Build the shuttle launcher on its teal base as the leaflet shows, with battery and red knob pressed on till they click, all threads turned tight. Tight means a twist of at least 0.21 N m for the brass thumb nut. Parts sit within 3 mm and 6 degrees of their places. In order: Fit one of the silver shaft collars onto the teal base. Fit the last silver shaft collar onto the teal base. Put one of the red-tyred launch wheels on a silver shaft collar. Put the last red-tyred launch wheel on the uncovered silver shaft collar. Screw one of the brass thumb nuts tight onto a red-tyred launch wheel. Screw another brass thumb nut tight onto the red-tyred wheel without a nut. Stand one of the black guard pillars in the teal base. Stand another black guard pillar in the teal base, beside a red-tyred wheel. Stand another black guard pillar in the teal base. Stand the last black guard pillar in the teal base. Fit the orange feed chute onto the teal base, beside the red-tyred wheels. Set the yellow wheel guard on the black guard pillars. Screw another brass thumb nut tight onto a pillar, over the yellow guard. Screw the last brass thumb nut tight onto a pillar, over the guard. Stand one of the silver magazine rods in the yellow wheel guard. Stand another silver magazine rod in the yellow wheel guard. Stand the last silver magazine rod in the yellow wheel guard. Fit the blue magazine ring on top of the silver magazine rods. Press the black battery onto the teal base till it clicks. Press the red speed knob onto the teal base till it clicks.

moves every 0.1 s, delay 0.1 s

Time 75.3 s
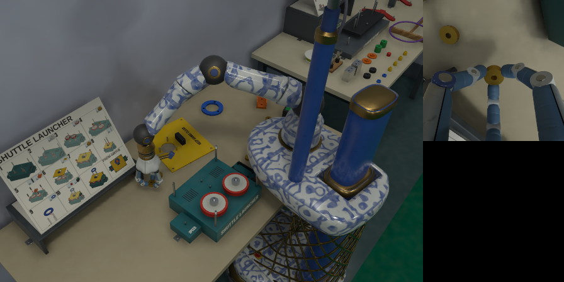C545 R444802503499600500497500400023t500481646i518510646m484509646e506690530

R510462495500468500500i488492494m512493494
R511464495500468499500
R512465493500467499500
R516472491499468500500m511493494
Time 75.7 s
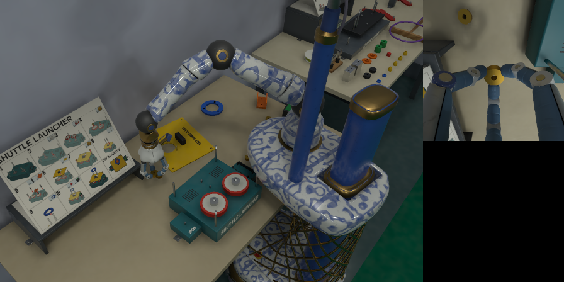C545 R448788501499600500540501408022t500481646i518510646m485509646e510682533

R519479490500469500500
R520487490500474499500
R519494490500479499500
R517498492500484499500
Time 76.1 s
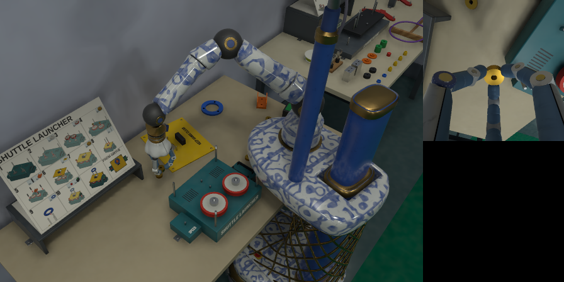C545 R457778496499600500579501439022t500481646i518509646m485509646e516674536

R516499492500486499500t500508496i489494495m509494495
R521499489500481500500t500507497i491495496m507495497
R528499485499475500500
R532500484499472500500m507495496
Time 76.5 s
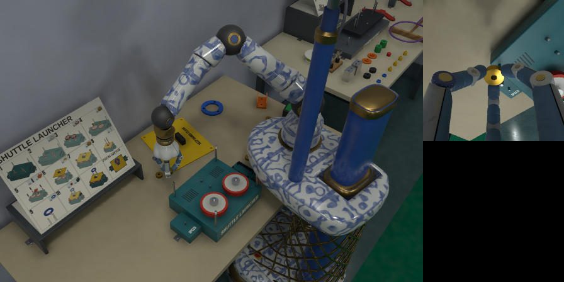C545 R464777492499600500591501459022t500481646i518510646m485509646e518671536

R534500483500469500500t500509496i490494495m509494495
R535500482500468500500t500510496i488493495m511493495
R535500482500468499500i488493494m511493494
R534501482500468499500
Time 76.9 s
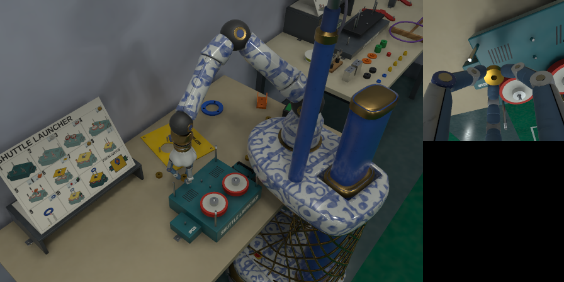C545 R479778484498600500600502504022t500481646i518510646m484509646e521667536

R534502482500469500500
R533504483500470500500
R531505485500472499500
R525505487499477499500
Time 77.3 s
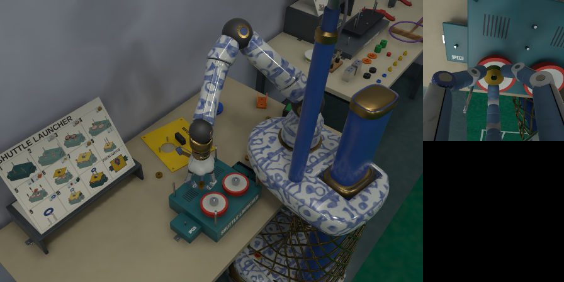C545 R496779475498600500583501555022t500481646i518510646m484509646e522666534

R519506490499482500500
R512508494500489500500
R506509497500495499500t500507497i492495496m507495497
R502506499
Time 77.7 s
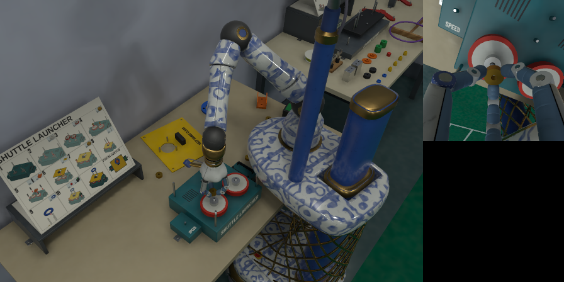C545 R503783472499600499568501573022t500481646i518510646m484509646e520668532

hold
hold
hold
R500502500
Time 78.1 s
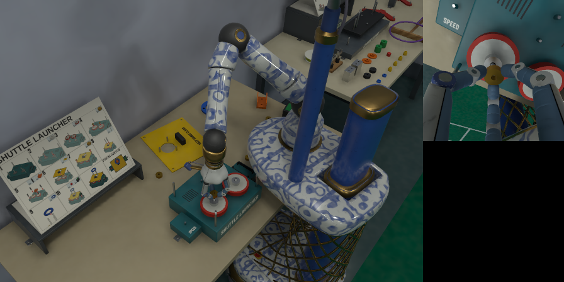C545 R503784471499600499568501574023t500481646i518510646m484509647e519668532

R500504499501500501500
R501505498
R501505499
R500505500
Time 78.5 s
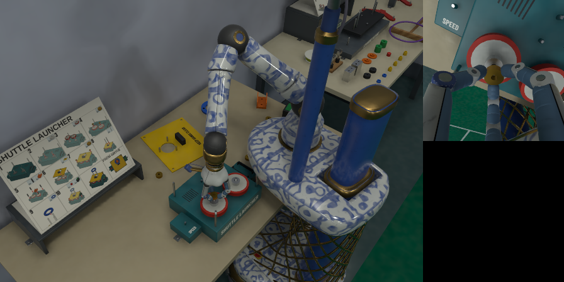C545 R503786471499600500568501574023t500481646i518510646m484509647e518669530

R500505500
R500505500
R500505500
R500505500
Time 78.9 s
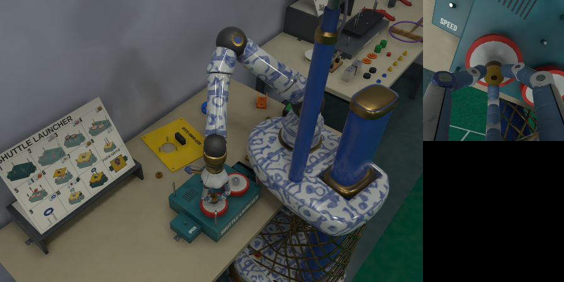C545 R503788471499600500568501574023t500481646i518510646m484509647e517670529

R500504500
R500502501
Rt500508496i491493496m509494495
Rt500509496i490493495m511494494
R500500500t500510496i489492495m512493494
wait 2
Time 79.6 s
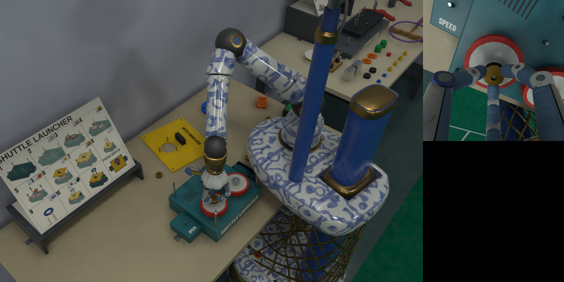C545 R504789471499600500568501574022t500481646i517510646m484509646e517671529

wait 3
R499500501500510500500t500507497i493495497m508495497
R499500501500522500500m507496497
R499500501500537500500t500508497i492495497m509494496
R499500501500550499500t500508496i491494496m510494495
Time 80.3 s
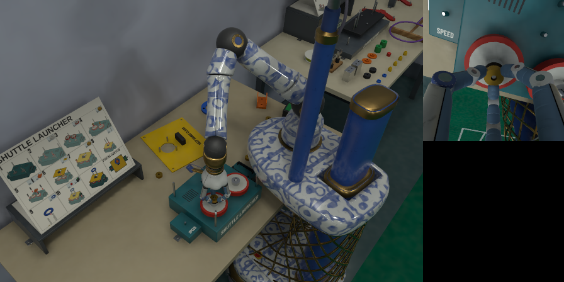C545 R503789471499600500583501556023t500481646i518509646m484510647e517670528

R500500501500554499500t500509496i490493495m511493494
R500501501500555500500
R500500501500556500500i490494495
R500500502500556499500m510493495
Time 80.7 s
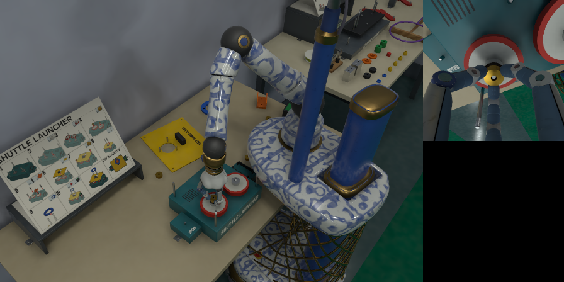C545 R503789471499600500597501476022t500481646i518509646m484509646e521665521

R500501502500556499500
R500500501501555500500
R501500501501556500500
R501501501501555500500
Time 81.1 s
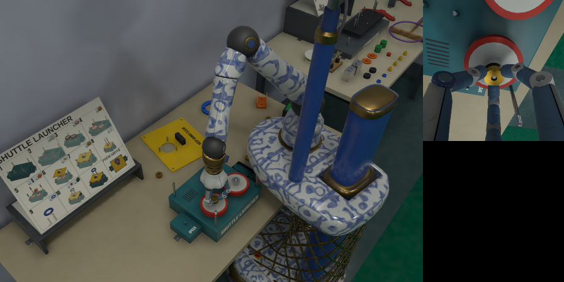C545 R503789471500600500545500411022t500481646i518510646m484510646e525661514

R501500501501555500500
R501500501500555500500
R500501501500555500500
R500500500500555500500
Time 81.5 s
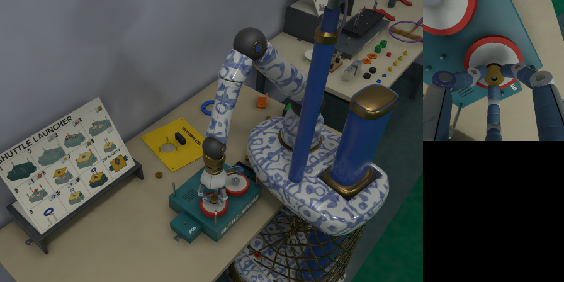C545 R503789471499600500462500407022t500482646i518510646m484510646e530658507

R500500500501555500500
R500501500501556500500
R500501500500555500500i488495495m509492495
R500500500500554500500
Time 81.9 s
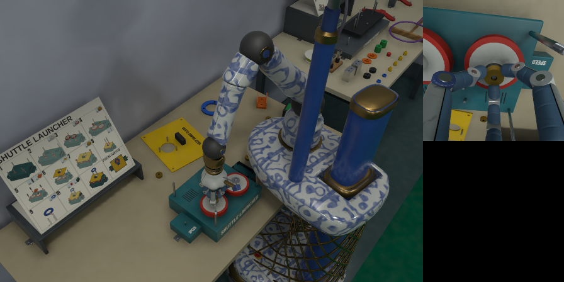C545 R503789471500600500405500468022t500481646i518509646m485510646e533657499

R500500500500555500500
R500501500501555500500
R500501500501555500500
R499501500501555500500
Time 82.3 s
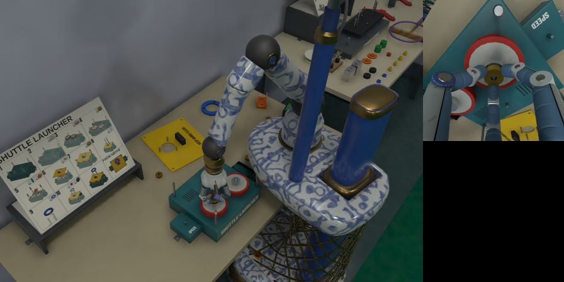C545 R504789471500600500419500559022t500481646i518509646m484509646e538656491

R499500500500555501500
R499501500500555501500
R499501501501555500500i490496496
R499500501501555500500
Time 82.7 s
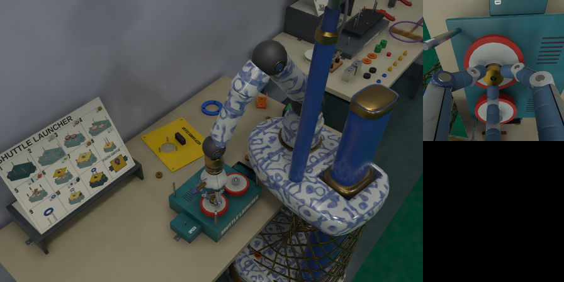C545 R503789471500600500482500598022t500481646i517509646m484508646e541656487

R500501501501555500500
R500501501501555500500
R499501501501555500500
R499501501501555500500
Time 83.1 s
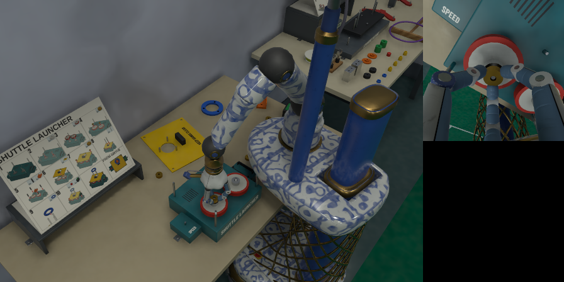C545 R503789471500600500570500572022t500481646i516510646m483508646e546658478

R499501501501555500500i492494496
R500501501501552501500e506503491
R500501501500532501500
R500500501500510500500
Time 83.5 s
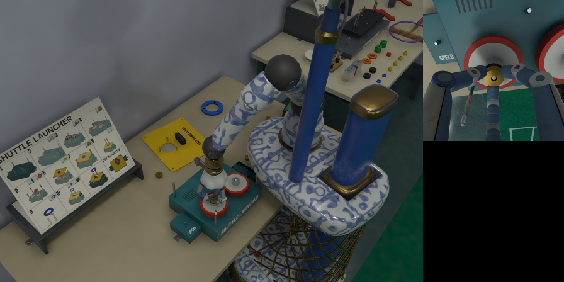C545 R503789471499600499600501509022t500481646i517510646m483509647e549659474

hold
R500501501
Rt500506497i493495497m509495496
R500501501500498500500t500502499i498498499m503498499
R500501501500493500500t500499500i501500500m499500500
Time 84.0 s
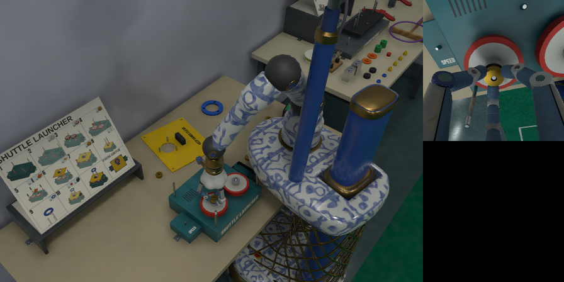C545 R503789471500600500600500508022t500481646i517510646m483509647e549660474

R500501501500474500500t500499500i501501500m499501500e498501501
R500501501500455500500t500498500i502501500m499501500
R501501500500446500500t500497500i502501500m499502500
R501500500500445500500t500495500i504502500m496503499
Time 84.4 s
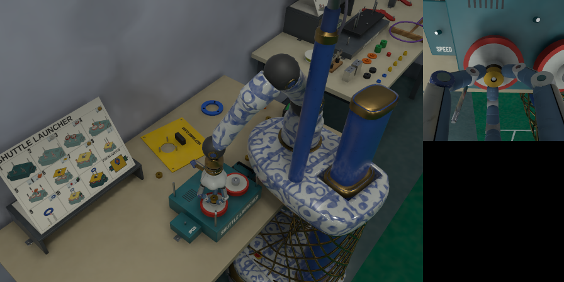C545 R503790471500600500589500545027t500479646i518511647m481510647e548659475

R500499500500445500500t500495500
R500499500500446500500i503501500m497502500
R500500500500445500500
R501500500500445499500
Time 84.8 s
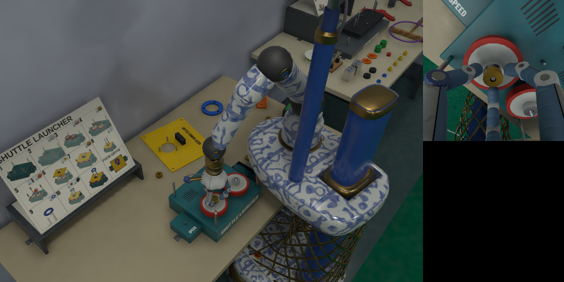C545 R503790471500600500525500597036t500474646i522513647m477513646e544657482

R500499500500446499500
R500499501499447500500
R500500501499446500500
R500500500499446499500
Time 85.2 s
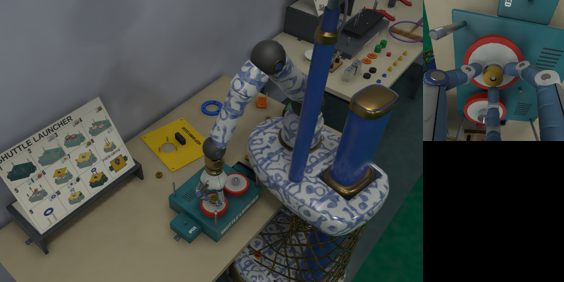C545 R503790471499600500444499583037t500474646i523513647m477513647e540656488

R500500500500445499500
R500500500500446500500
R501500500499446500500
R501500501499445499500
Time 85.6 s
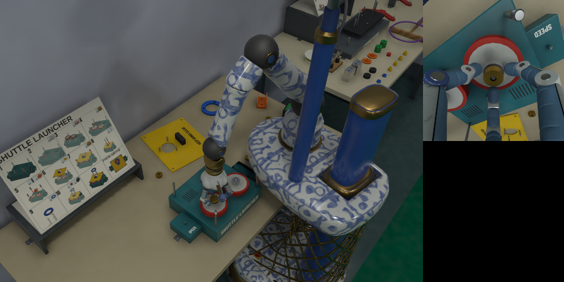C545 R503790471499600500400499502037t500474646i523513647m477513647e535656497

R500500501500445499500
R500500500500445500500
R500500499499446500500
R500499500499446500500
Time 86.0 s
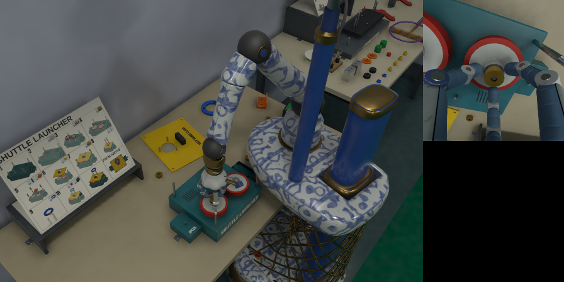C545 R504790471500600500433500426037t500474646i523513647m477513647e531658504

R500499500499446500500
R500500500500445499500
R500500500500446500500
R500500500499446500500
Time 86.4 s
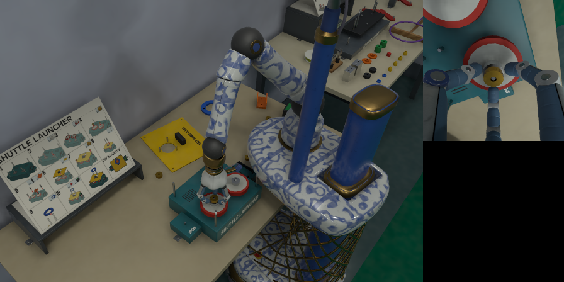C545 R503790471500600500500500400037t500474646i523513647m477513647e527659509

R500500500499445500500
R500500500500445500500
R500500500500446500500
R501500500500445500500
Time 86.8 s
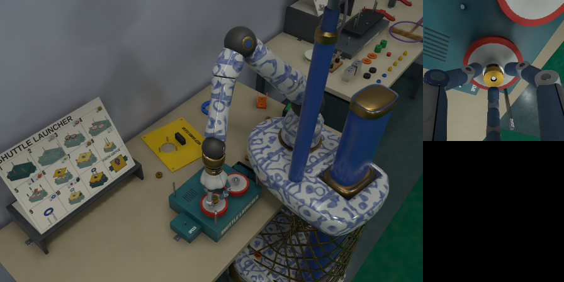C545 R503790471500600500575500434037t500474646i523513647m477513647e523663517

R500500501499445500500
R500500500499446500500
R500500500499445500500
R500500500500445500500
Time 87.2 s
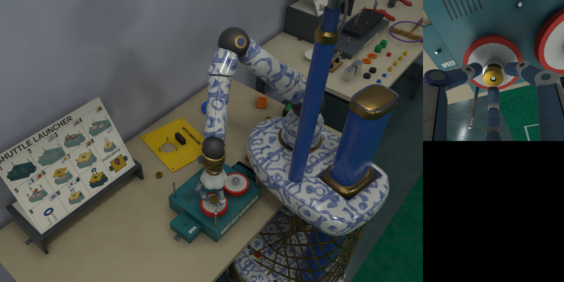C545 R503790471500600500599500512037t500474646i523513647m477513647e518668525

R500500500500445500500
R500500500499450500500e492515516
R500500500499469500500
R501500501500490500500
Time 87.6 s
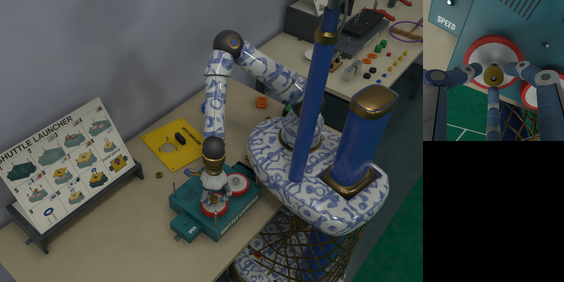C545 R503790471500600500558500581037t500474646i523513647m477513647e515674531

hold
R500500500500500500500
hold
hold
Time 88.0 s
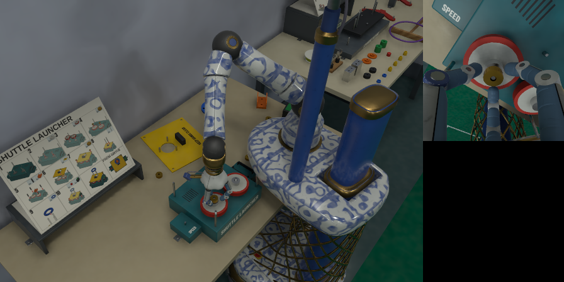C545 R503790471500600500550500586037t500474646i523513647m477513647e514675532

R500499500500502500500t500502501i497499500m503499500
R500498500500503500500t500504501i496498500m505497500
R500499500500503500500t500504500i496498500
R500500501500503500500t500506500i496497500m505497500
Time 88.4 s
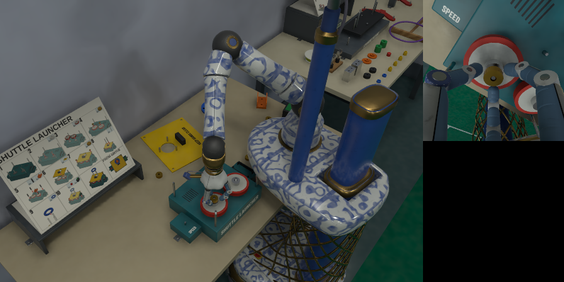C545 R503790471500600500552500585033t500475647i521512647m479512647e514675532

R500500501500507500500t500506500i496497500m505497500
R501499500500514500500t500505500i496497500m505497500
R501500500501530500500t500500499i495497500m500500499
R500500500501546500500t500505498i495498498m505496498
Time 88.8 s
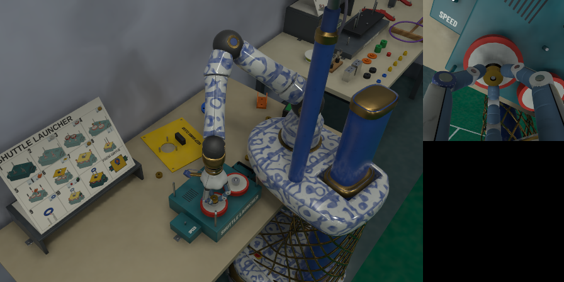C545 R503789471500600500567500574024t500480648i518509647m483510648e516672530

R500500500500552501500t500509496i491497495m508494495
R501500499500553501500t500512495i488495493m512492493
R501500499500554500500t500510496i488494494m512492494
R500500500500554500500
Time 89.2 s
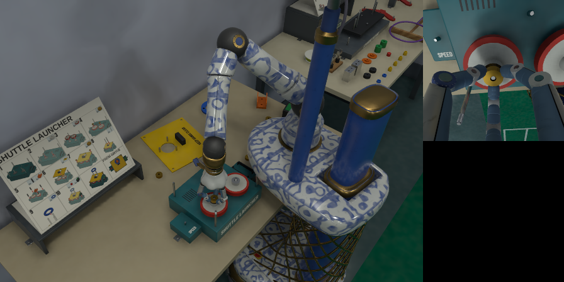C545 R503790471500600500600500503022t500481647i517509647m484510646e519667523

R500499500501554500500m510492495
R500499500501554499500
R500500500500554500500
R500500500500554500500
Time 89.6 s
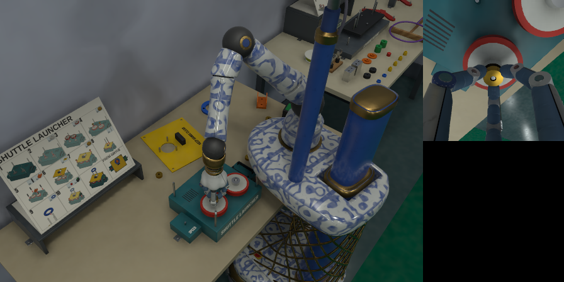C545 R503790471500600500576500436022t500481647i517509647m484510647e522663518

R500500500501553500500
R500500500501554500500
R500500500500554500500
R500500500500553500500
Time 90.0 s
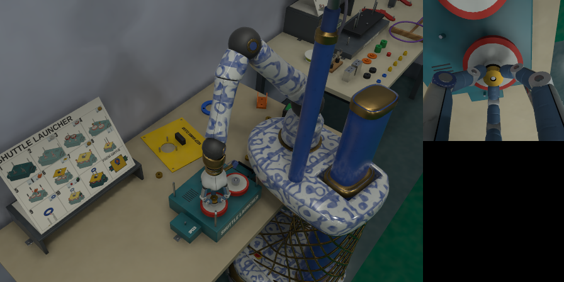C545 R503790471500600500493500400022t500481647i516509646m483510647e528659509

R500500500501553500500
R500500500501554500500
R500500500500554500500
R500500500500553500500
